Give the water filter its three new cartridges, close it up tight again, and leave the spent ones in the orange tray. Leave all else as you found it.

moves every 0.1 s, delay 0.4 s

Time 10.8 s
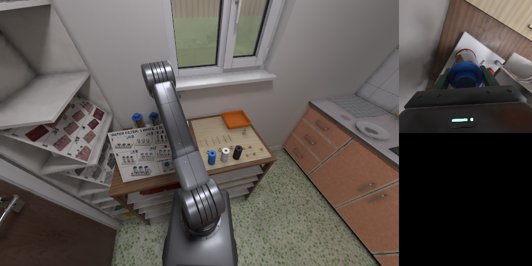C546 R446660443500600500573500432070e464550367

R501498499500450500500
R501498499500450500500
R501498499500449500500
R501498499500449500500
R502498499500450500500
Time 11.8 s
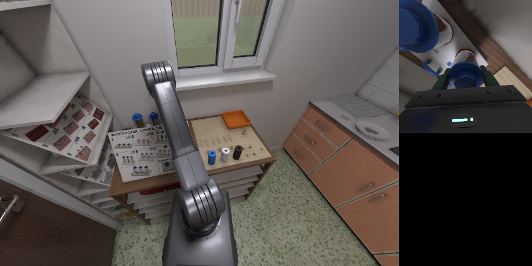C546 R446660443500600500534500594070e464550367

R502499499500464500500
R502499499500476500514
R501499500500489500511
hold
hold
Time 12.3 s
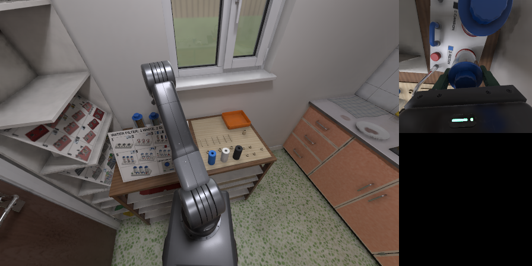C546 R446660443500600500453500588070e464550367

hold
R502499498500501500500
R501499498
hold
hold
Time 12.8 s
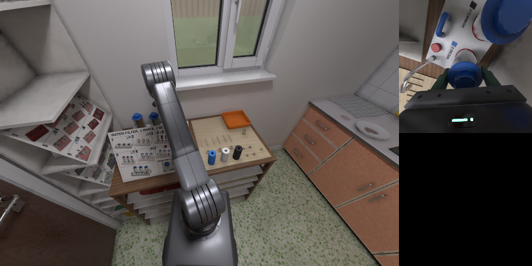C546 R446660443500600500435500576081e464551367

hold
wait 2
R501499499500515500500
R501499499500532500500
R501499499500543500500
R501499499500549500500
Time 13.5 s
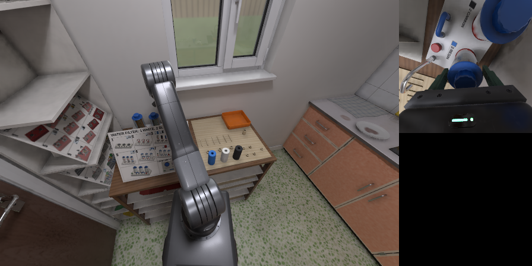C546 R446660443500600500436500576081e464550367

R501499499500552500500
R501499499500552500500
R501499499500552500500
R501499499500552500500
R501499499500552500500
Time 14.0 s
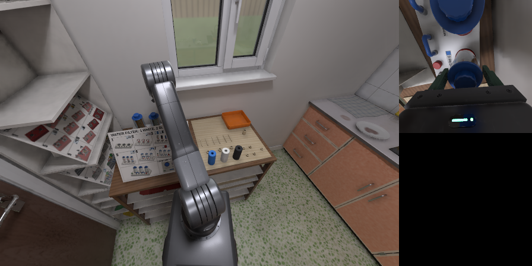C546 R446660443500600499510501599081e464550367

R501499499500552500500
R501499499500552500500
R501499499500552500500
R501499499500552500500
R501499499500552500500
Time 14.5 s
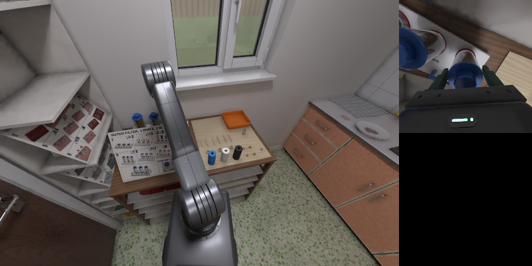C546 R446660443500600499589500546081e464550367

R501499499501552500500
R501499499501552500500
R500499499500552500500
R501499499500552500500
R501499499500552500500
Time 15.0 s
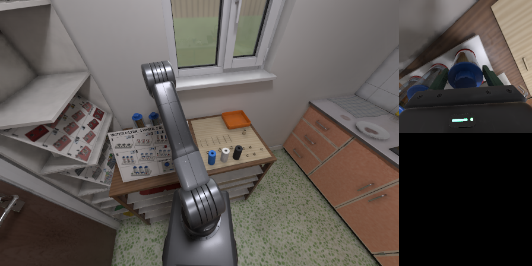C546 R446660443500600500592500460081e464550367

R501498499500552500500
R501499499500553500500
R501499499501551500500
R501499499501542500500
R501499499500531500500
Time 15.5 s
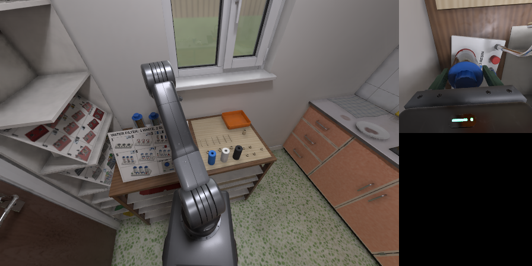C546 R446660443500600500517500401081e464550367

R501499499500517500500
hold
hold
R501499499500500501460
R501499499500500501460
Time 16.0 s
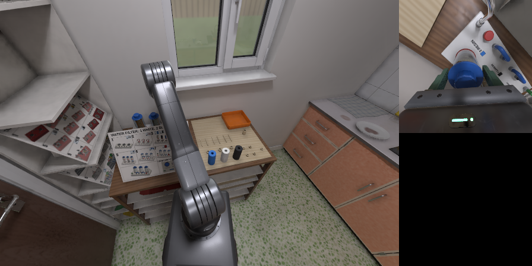C546 R446660443500600500444500417081e464550367

R501499499500500500460
R501499499500500500460
R501499500501498500490
R501499500501485500490
R501499500500469500490
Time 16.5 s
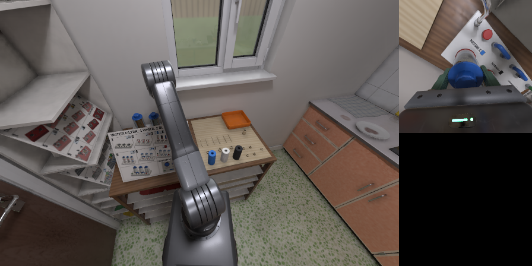C546 R446660443500600500442500418071e464550367

R501499500500458500500
R501499500501451500500
R501499499501448500500
R501498499501447500500
R501498499500448500500
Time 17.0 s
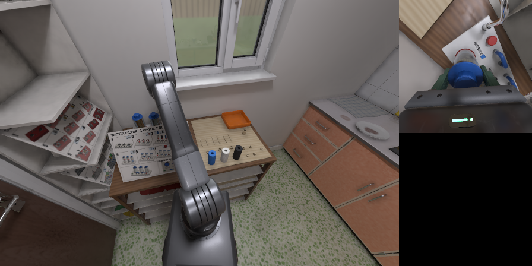C546 R446660443500600500479500402071e464550367

R501498499500448500500
R501498499500448500500
R501498499500448500500
R501498499500448500500
R501498499500448500500
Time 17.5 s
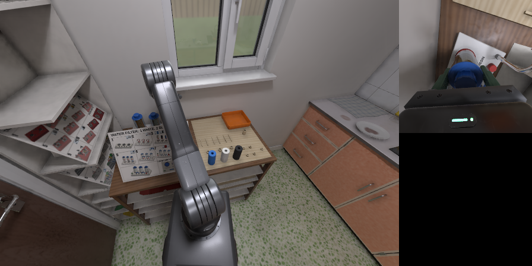C546 R446660443500600500570500429071e464550367

R501498499500448500500
R501498499500447500500
R501498499500447500500
R501498499500448500500
R501498499500448500500
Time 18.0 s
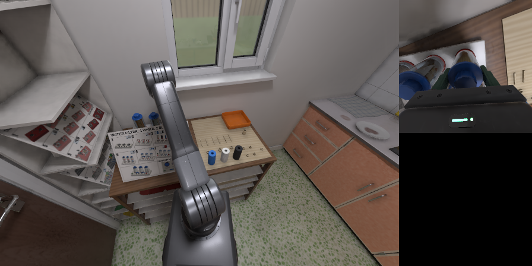C546 R446659443500600500600500509071e464550367

R501498499500448500500
R502498499500448500500
R502498499500448500500
R502498499500448500500
R502498499500449500500
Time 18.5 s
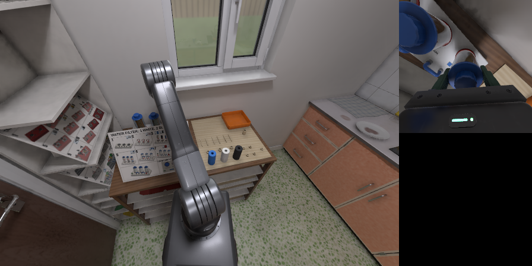C546 R446659443500600500546500589071e464550367

R502498499500458500500
R502498499500469500514
R502498499500483500510
R502498499500494500500
hold
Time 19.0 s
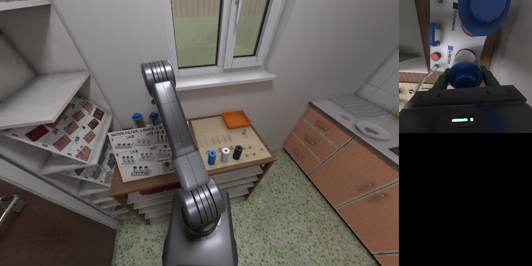C546 R446659443500600500454500589071e464550366

hold
hold
R500500499
hold
hold
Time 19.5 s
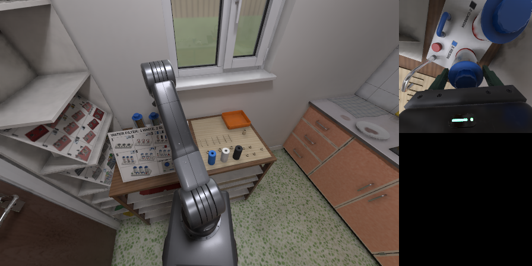C546 R446659443500600500435500576081e464549366

hold
R501499499500516500500
R501499499500532500500
R501499499500542500500
R501499499500549500500
R501499499500552500500
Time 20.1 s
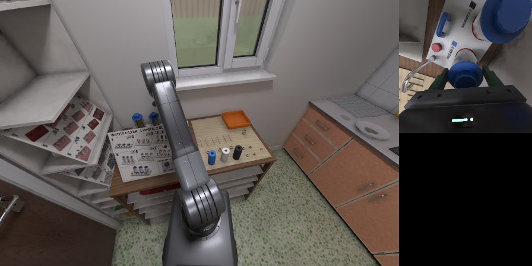C546 R446659443500600500438500578081e464550366

R501499499500552500500
R501499499500552500500
R501499499500552500500
R501499499500552500500
R501499499500552500500
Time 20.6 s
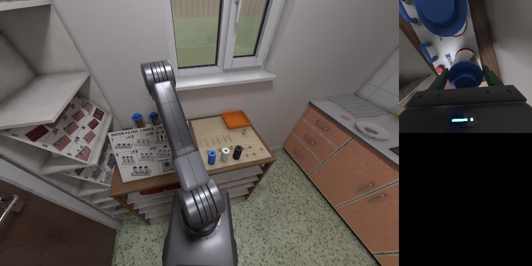C546 R446659443500600500529500596081e464550367

R501499499500552501500
R501499499500552501500
R501499499500552500500
R500499499500552500500
R500499499500552500500
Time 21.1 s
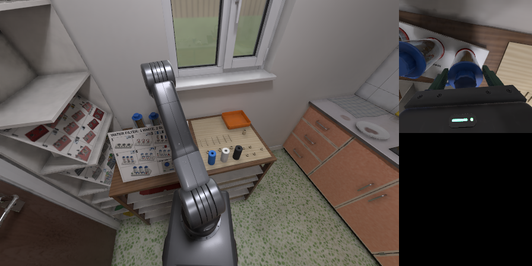C546 R446659443500600500593500537081e464550367

R501499499500553500500
R501499499500553500500
R501499499500552500500
R501499499500552500500
R501499499501552500500
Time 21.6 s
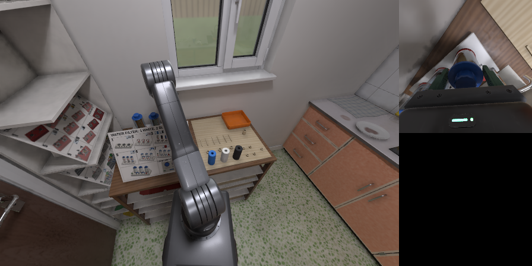C546 R446659443500600500576500435081e464550367

R501499499501552500500
R501498499500550500500
R501499499500542500500
R501499499500532500500
R501499499500517500500
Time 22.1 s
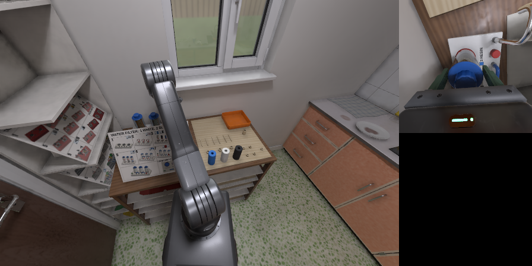C546 R446659443500600500487500401081e464550366

hold
hold
R501499499500500500460
R501499499500500500460
R501499499501500500460
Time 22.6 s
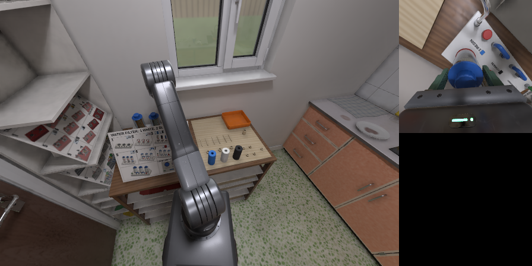C546 R446659443500600500442500418081e464550367

hold
R501499499500500500490
R501499499500500500490
R501499499500498500490
R501499499500485500500
R501499499500469500500
R501499499500458500500
R501499499500451500500
